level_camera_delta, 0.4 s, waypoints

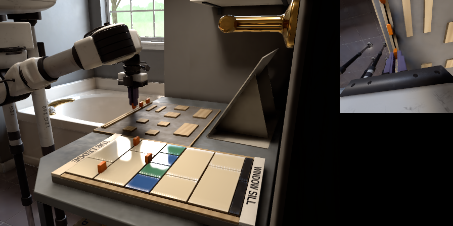R -149 287 1053, 0 100 0, 92 0 -40, 8. Base. Camera 339, 0 30 95, 100 0 0

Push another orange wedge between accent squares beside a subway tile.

R517460448500500500492 B500500500
